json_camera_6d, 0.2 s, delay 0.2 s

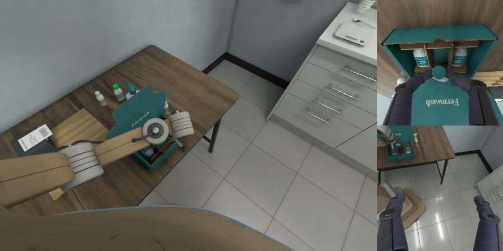R 433 83 324, -32 -11 94, 85 -48 24, 126, tips 0 -74 146, 0 74 147. L -112 47 705, -38 20 90, -65 64 -41, 17, tips 0 15 145, 0 -18 146. Base. Head 12 57. Camera 731, 0 -54 -84
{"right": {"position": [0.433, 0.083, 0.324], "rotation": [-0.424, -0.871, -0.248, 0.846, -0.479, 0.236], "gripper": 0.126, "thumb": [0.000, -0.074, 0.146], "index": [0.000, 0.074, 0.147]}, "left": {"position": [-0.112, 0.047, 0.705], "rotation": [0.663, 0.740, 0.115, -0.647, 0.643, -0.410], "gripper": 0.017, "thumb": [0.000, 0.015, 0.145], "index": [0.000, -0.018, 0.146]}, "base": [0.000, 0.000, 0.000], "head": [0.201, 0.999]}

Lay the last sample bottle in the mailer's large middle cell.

{"right": {"position": [0.433, 0.083, 0.324], "rotation": [-0.424, -0.871, -0.247, 0.846, -0.479, 0.236], "gripper": 0.126, "thumb": [0.000, -0.074, 0.146], "index": [0.000, 0.074, 0.147]}, "left": {"position": [-0.116, 0.067, 0.746], "rotation": [0.664, 0.739, 0.114, -0.647, 0.644, -0.408], "gripper": 0.002, "thumb": [0.000, -0.012, 0.130], "index": [0.000, 0.024, 0.120]}, "base": [0.000, 0.000, 0.000], "head": [0.200, 0.999]}
